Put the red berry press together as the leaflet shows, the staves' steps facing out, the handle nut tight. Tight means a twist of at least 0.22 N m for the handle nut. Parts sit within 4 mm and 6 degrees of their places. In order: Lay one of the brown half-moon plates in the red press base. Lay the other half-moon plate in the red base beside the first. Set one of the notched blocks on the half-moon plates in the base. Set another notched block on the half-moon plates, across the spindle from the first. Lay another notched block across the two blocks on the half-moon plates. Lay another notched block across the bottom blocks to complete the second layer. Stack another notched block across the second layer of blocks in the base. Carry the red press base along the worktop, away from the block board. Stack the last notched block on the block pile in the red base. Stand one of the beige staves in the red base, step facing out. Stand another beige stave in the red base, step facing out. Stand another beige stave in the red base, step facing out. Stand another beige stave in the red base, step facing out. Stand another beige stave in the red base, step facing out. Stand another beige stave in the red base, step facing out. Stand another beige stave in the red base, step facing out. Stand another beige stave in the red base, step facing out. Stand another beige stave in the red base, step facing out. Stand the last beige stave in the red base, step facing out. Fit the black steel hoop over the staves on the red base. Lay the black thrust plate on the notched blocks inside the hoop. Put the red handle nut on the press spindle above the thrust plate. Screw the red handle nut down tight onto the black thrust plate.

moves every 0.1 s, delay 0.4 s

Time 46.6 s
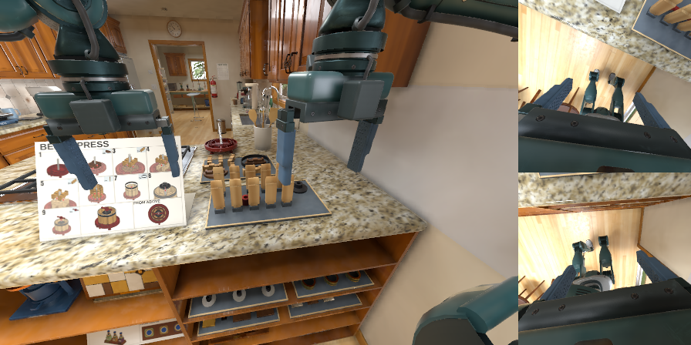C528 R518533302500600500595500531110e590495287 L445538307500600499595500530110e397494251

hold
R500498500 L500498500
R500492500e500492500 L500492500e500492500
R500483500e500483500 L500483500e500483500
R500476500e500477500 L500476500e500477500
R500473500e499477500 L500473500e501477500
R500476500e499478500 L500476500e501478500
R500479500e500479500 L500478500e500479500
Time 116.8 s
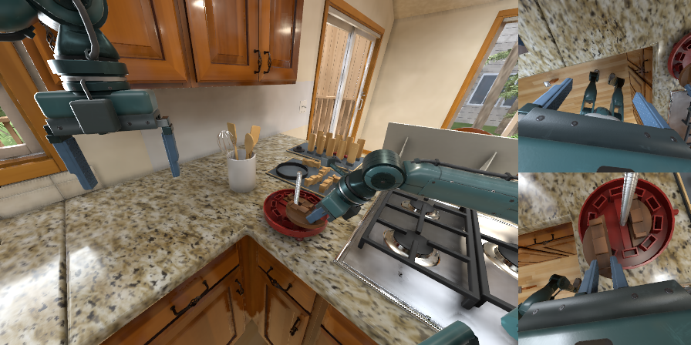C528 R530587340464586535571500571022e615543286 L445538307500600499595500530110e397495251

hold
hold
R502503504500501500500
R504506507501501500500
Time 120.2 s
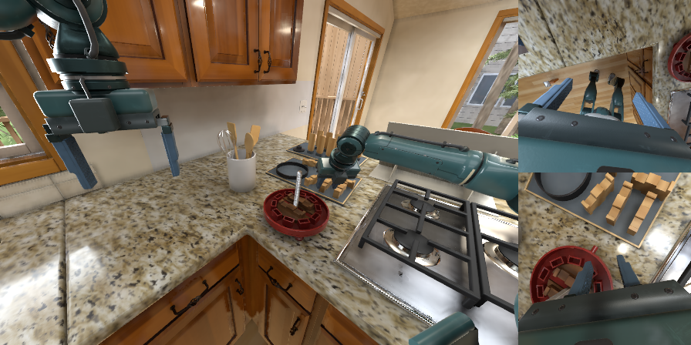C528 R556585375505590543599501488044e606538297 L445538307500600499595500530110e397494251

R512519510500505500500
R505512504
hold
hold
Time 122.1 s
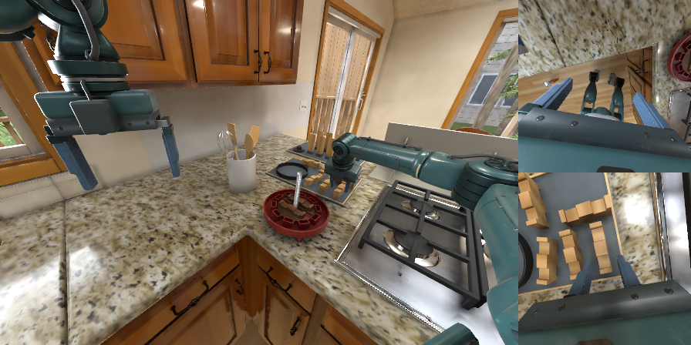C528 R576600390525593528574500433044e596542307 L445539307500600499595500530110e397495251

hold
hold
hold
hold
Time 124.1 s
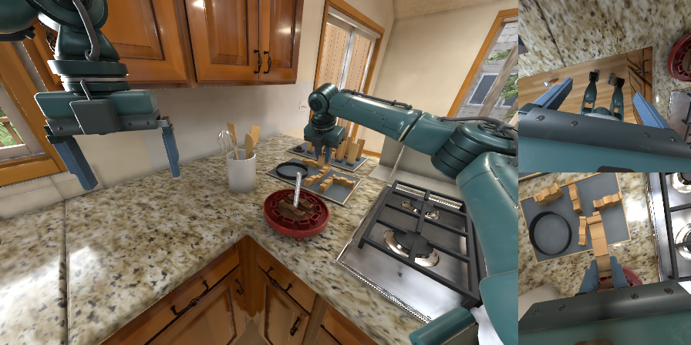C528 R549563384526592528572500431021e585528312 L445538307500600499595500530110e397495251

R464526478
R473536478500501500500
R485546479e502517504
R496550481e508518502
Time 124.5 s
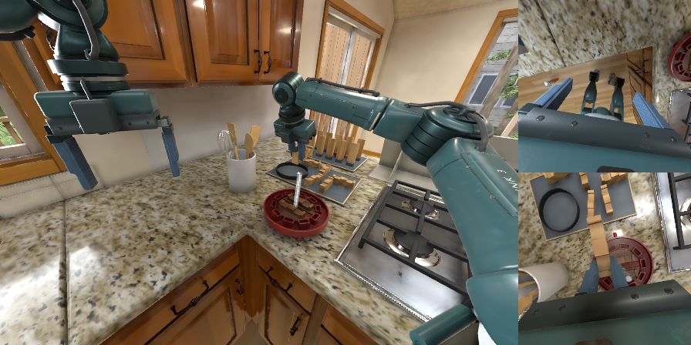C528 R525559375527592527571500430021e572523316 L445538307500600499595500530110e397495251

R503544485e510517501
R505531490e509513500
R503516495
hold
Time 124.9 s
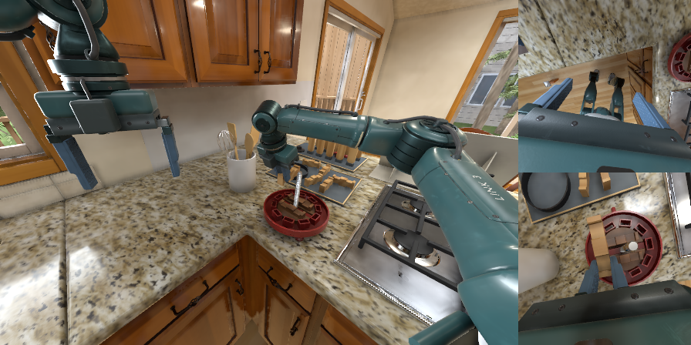C528 R515576366527592528570500429021e568528319 L445538307500600499595500530110e397495251

R500500500
hold
hold
R501504499499500500500
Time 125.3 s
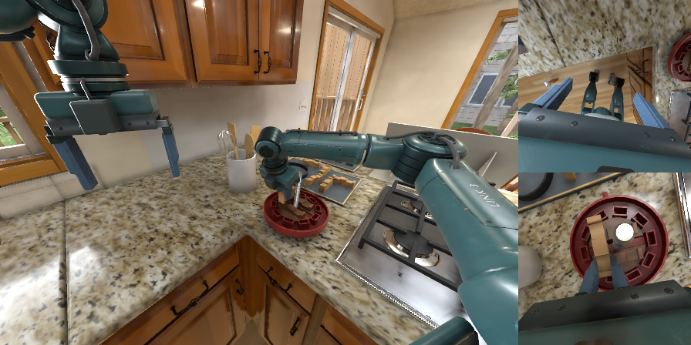C528 R516587362527592527570501429021e572534319 L445538307500600499595500530110e397495251

R502508498498500501500
R501511498
R500511499
R500510500
R500509501
R500506500
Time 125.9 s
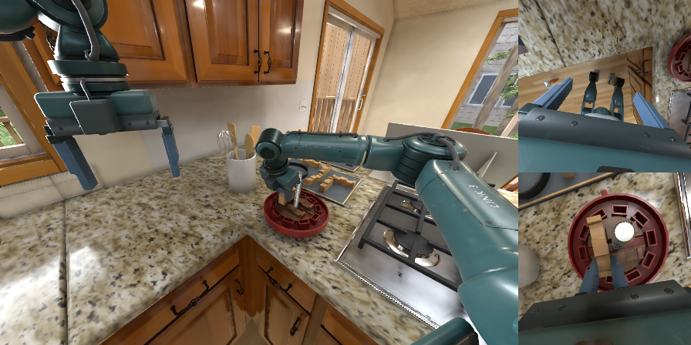C528 R517589361526593526570500429021e573535319 L445538307500600499595500530110e397495251

hold
hold
hold
R500501500499500500510
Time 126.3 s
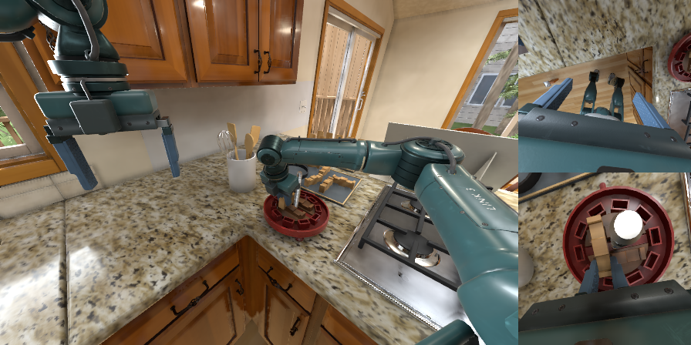C528 R517593361526593526570500429021e573537319 L445538307500600499595500530110e397495251

R500501500499500500508
hold
hold
R500495500
R500485500
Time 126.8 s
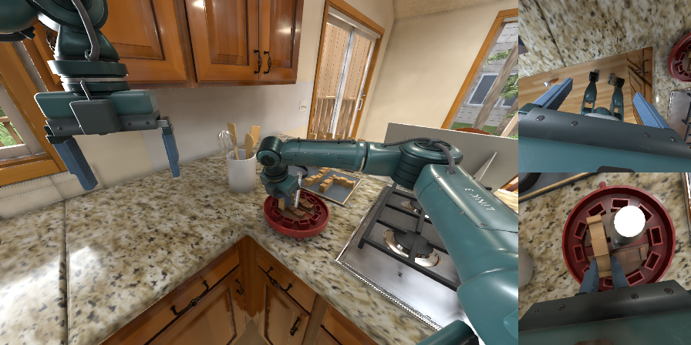C528 R517594361526593526570500429024e573537319 L445538307500600499595500530110e397495251

R499471498
R496458495e498480497
R496450494500499500500e496475496
R498443497e496470494
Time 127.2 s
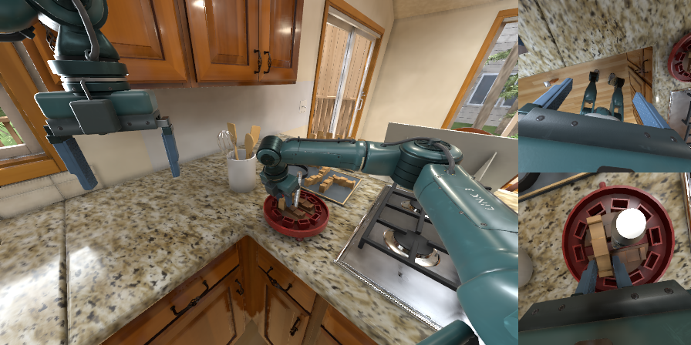C528 R517592361526593525570499429029e573537319 L445538307500600499595500530110e397495251

R504445501500499500500e498464490
R511453507e501466488
R518465514501499500504e506478489
R525477520
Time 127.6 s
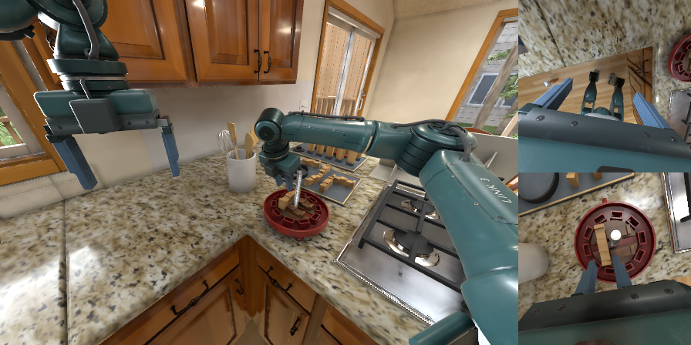C528 R516574360526593525571500430029e572529318 L445538307500600499595500530110e397494251

R533489527500499500506
R540501533500499500500
R544513537500498500504
R545522537e515513498
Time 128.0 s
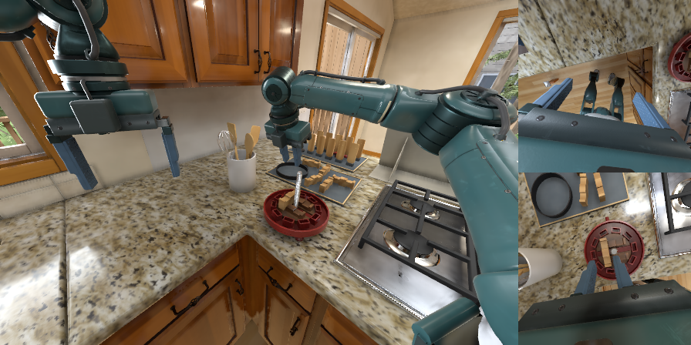C528 R521556364525593527572500431033e572516314 L445538307500600499595500530110e397495251

R543529536501499500503e513514499
R540534534502498499500e511518501
R537539532e507519503
R535543531501499500500
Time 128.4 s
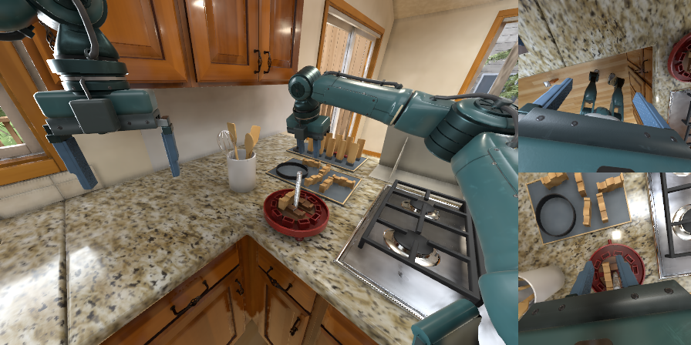C528 R541559380525593526573500432041e580521312 L445538307500600500595500530110e397495251

R530545528
R526548523501499500500
R518543516
R510534510
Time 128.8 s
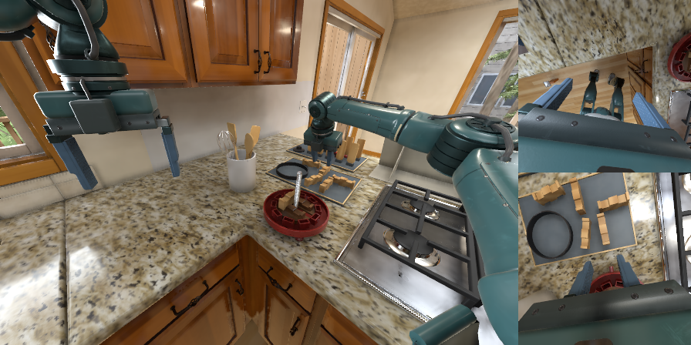C528 R555573392525593528575500433044e582526313 L445538307500600500595500530110e397495251

R503521505
R500509501
hold
hold
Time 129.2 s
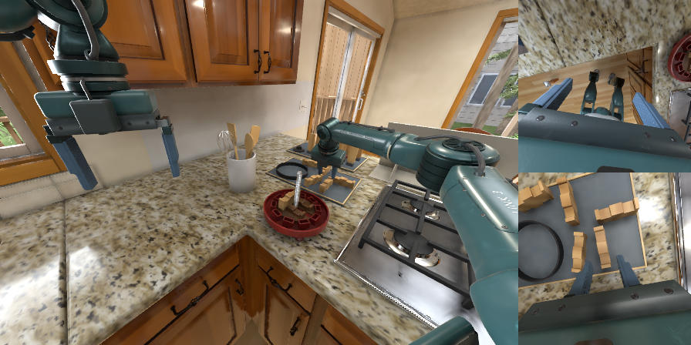C528 R565591400525593528575500434044e582536315 L445538307500600499595500530110e397495251

hold
R498507500500501500500
R497514499500502500500e497502502
R498519499
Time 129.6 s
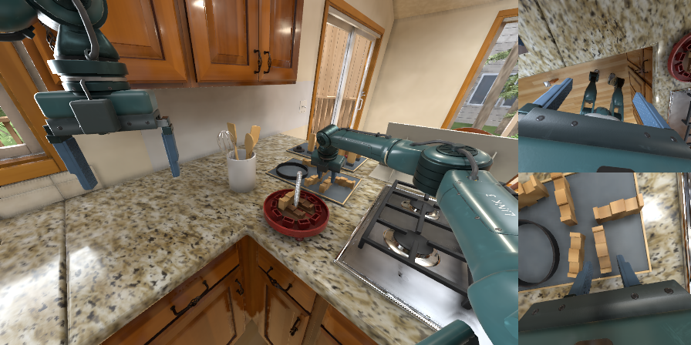C528 R566595401524593529575500434044e582538316 L445538307500600500595500530110e397495251

R499517499500501500500
R499516500
R499512500500500500467
R500507500
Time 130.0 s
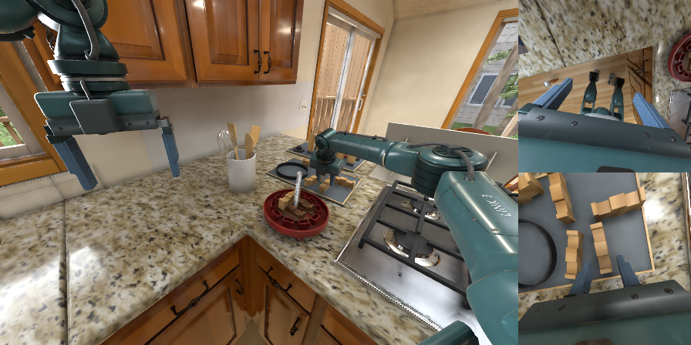C528 R565599400525593528574500433044e581539316 L445538307500600499595500530110e397495251

hold
hold
hold
hold
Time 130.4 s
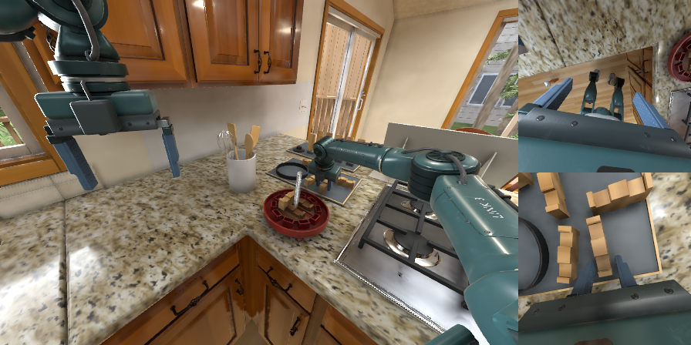C528 R565605400525593528574500433029e581542316 L445539307500600499595500530110e397495251

R500498500
R500490500
R500479500
R499467498
R497457494
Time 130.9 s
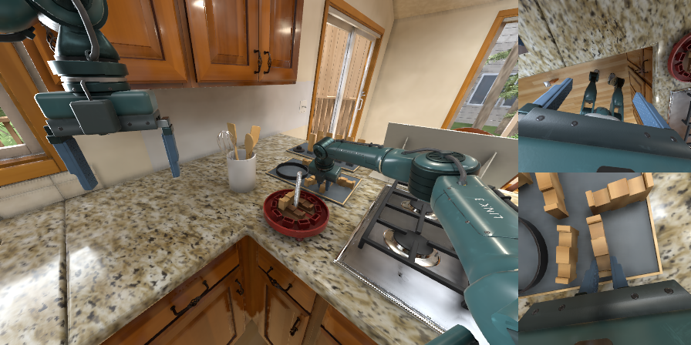C528 R565605400525593528574500433021e581542316 L445539307500600499595500530110e397495251

R493450488e505475494
R490447481499501500500
R485449472
R480455465499501500500
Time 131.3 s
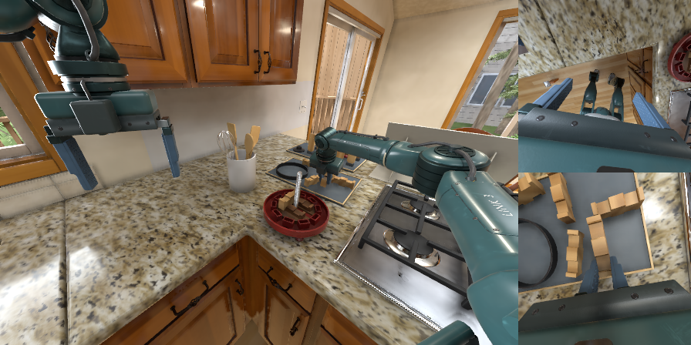C528 R564592399525593528574501433021e582537315 L445539307500600499595500530110e397495251

R476463459500502500500
R473471455
R471479451499501500500
R470486450e505490493
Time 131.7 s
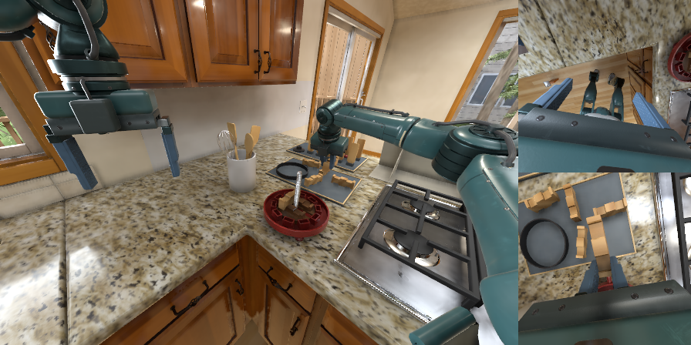C528 R559573391525593528573500432021e585529312 L445538307500600499595500530110e397495251

R468495449499501501500e502491495
R467504450499502501500e498494499
R468514455
R471521464499501500500
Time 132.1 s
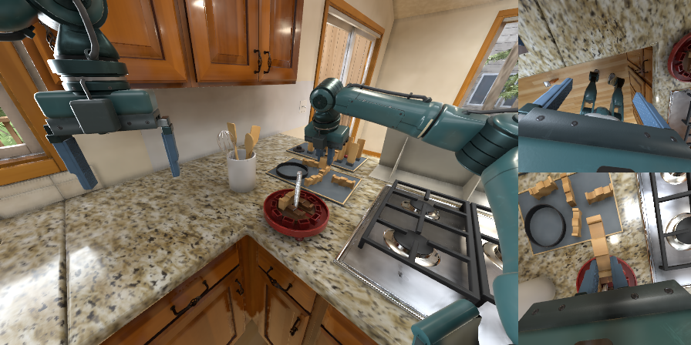C528 R546560369526593528572501431021e590523307 L445538307500600499595500530110e397495251

R476529474499501500500
R481535485
R487540498
R492541507e493512508
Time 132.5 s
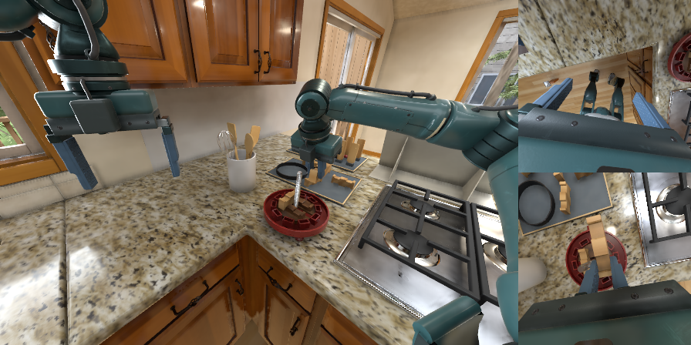C528 R534563352525593527571501430021e590521307 L445538307500600499595500530110e397495251

R497534512
R499524512
R500513507
hold
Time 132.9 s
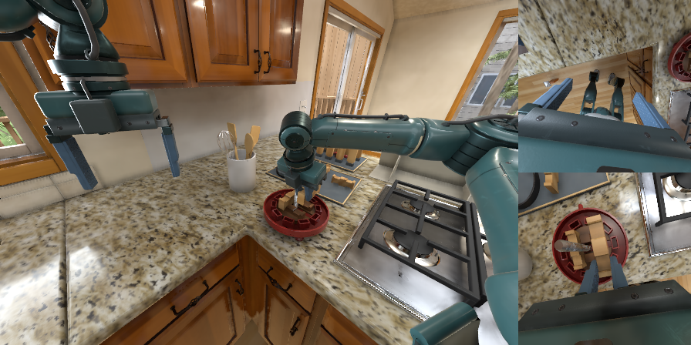C528 R527578347526593526571501429021e586525311 L445538307500600499595500530110e397495251

hold
hold
R499503502
R497508504499501499500
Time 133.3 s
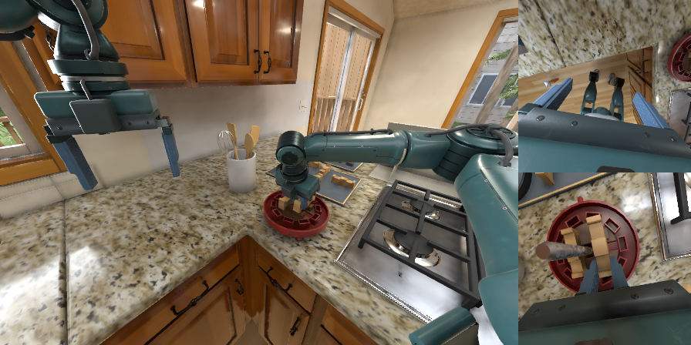C528 R527587351525593526571501429021e584529312 L445538307500600499595500530110e397495251

R498511504
R499510502
R500510500
R500509500
R500506500
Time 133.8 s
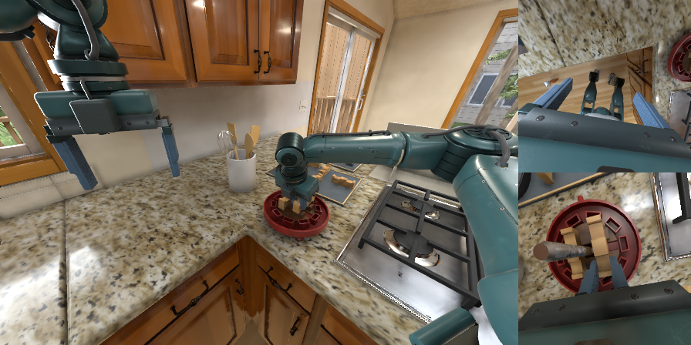C528 R526589352526593526570500429021e583529313 L445538307500600500595500530110e397495251

hold
hold
R500502499499500500510
R500502499499500500508
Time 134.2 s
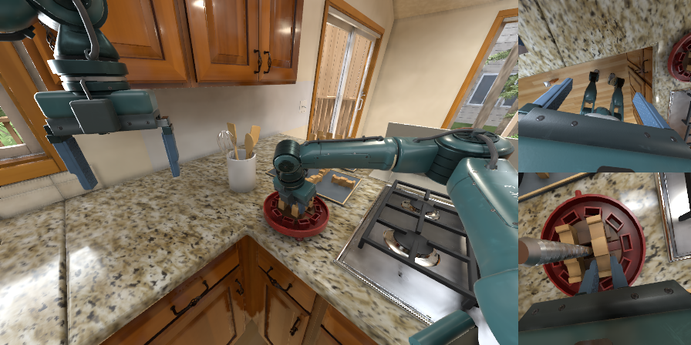C528 R526593352526593526570500429021e583531314 L445538307500600499595500530110e397495251

R500501500
hold
R500499500
R500492500
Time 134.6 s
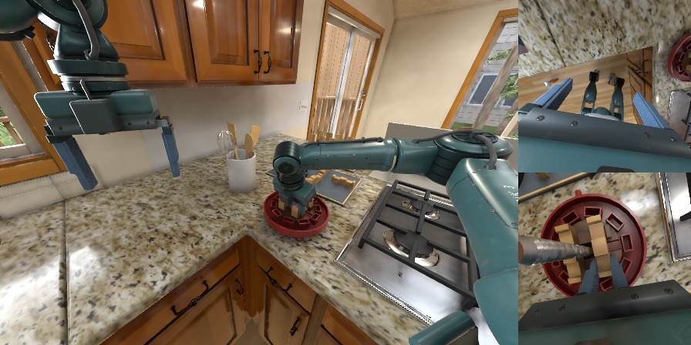C528 R526593352527593526570500429025e583531314 L445538307500600499595500530110e397495251

R501484500
R505481501500498500500
R512482502500494500500
R525484504500483500500e528496482
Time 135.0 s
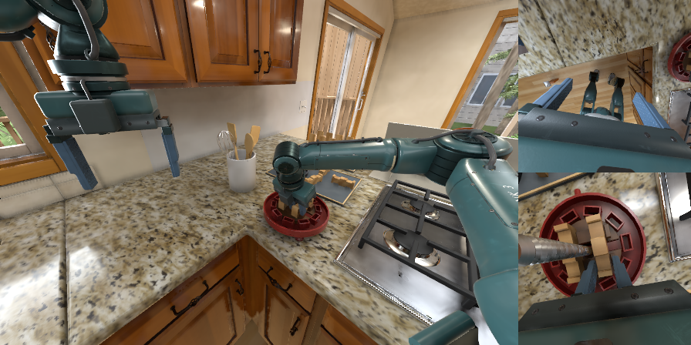C528 R526592352527593525570499429029e583531314 L445538307500600499595500530110e397495251

R536484506500471500500
R541487507500462501500
R542489507500456501500
R541492506501455500500
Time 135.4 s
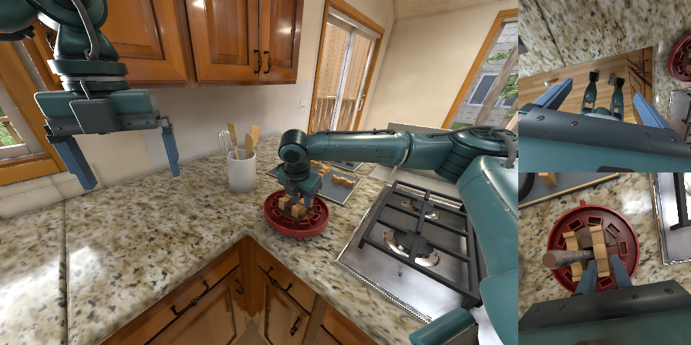C528 R532585353523593529578500438029e589529310 L445538307500600499595500530110e397495251

R538494505501456500500
R539495505501456500500
R540496505501457500500
R542499505501462500500
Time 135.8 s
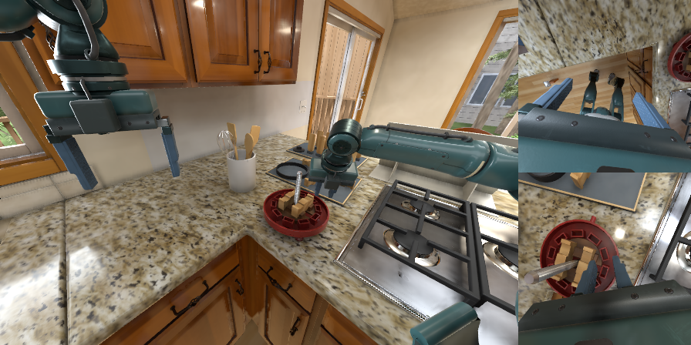C528 R547580356505593536599501484029e605534297 L445538307500600499595500530110e397495251

R542503505501469500500
R533506504501480499500
R521508502
R510507501
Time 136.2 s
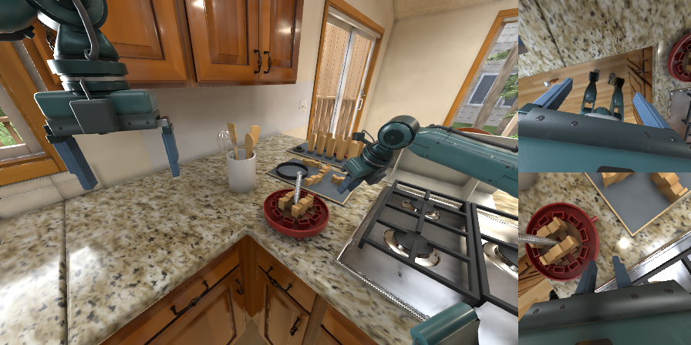C528 R564578358482593533589501545029e617542281 L445538307500600499595500530110e397495251

hold
R501501500500500500500
hold
hold
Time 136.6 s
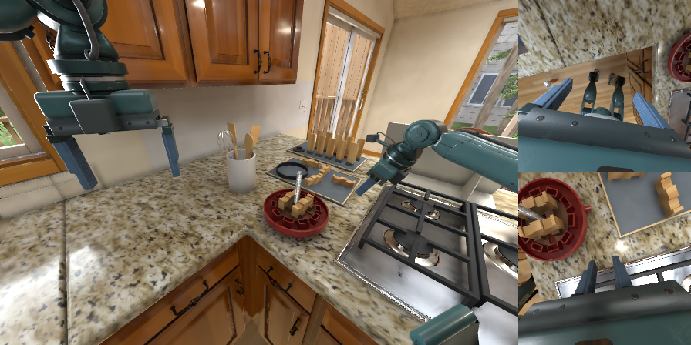C528 R577581359475593529576500565029e620545275 L445538307500600499595500530110e397495251

B507500508
B520500523
R498501502 B536501541
B545501552
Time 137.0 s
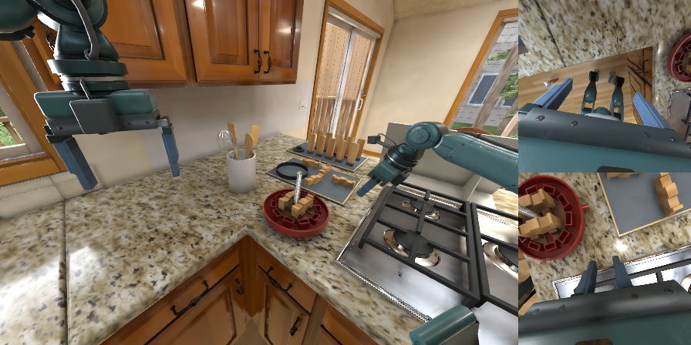C528 R577581359475593529576500565029e620545275 L445538307500600499595500530110e397495251

B545501551
B535500539
B518500520
hold
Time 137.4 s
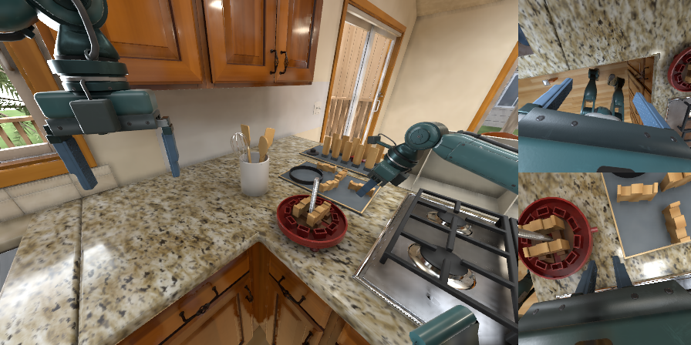C528 R577581359475592529576500565029e622545270 L445538307500600500595500530110e398495251

hold
hold
hold
hold
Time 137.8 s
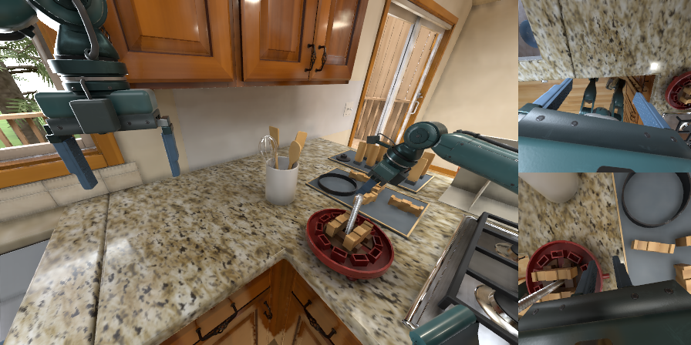C529 R577581359476593528576500565029e621544274 L445539307500600499595500530110e397494250

hold
R507496500
R516493502
R532496504
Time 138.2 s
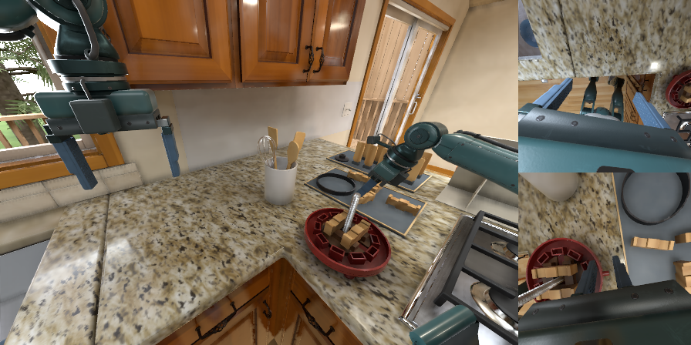C528 R577581359475593529576500565029e620545275 L445538307500600499595500530110e397495251

R546502506500500500508
R556509508
R561513508500500500511
R562516508
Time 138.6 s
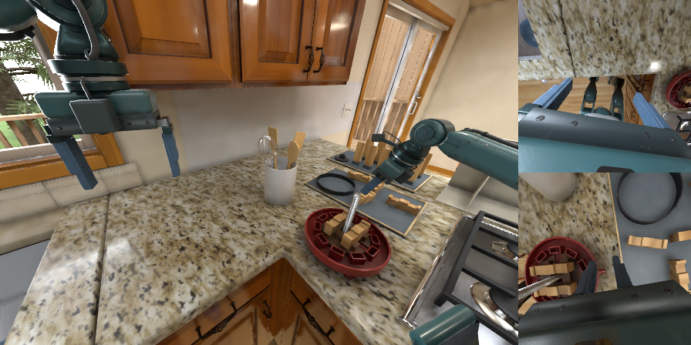C528 R584579360475593529576500565029e621545274 L445538307500600499595500530110e397495251

R561518508501500499500
R556521508
R550522507
R536520506
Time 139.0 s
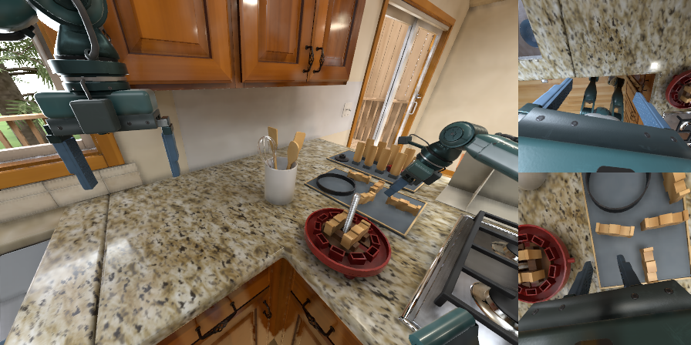C528 R609584363475593528576501565045e621546273 L445538307500600500595500530110e397495251

R521517504
R509511502
hold
hold
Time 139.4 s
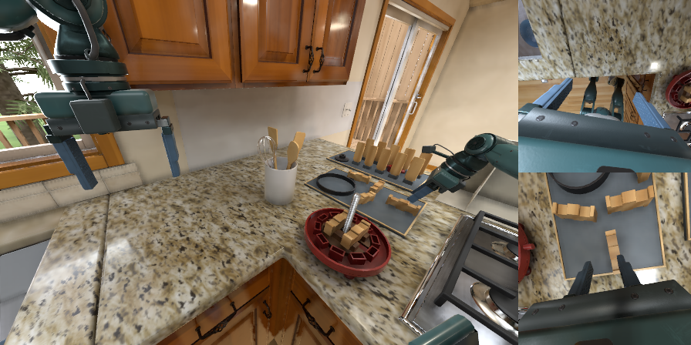C528 R628592365475593528576501565045e619545277 L445538307500600500595500530110e397495251

hold
hold
hold
R501500499
hold
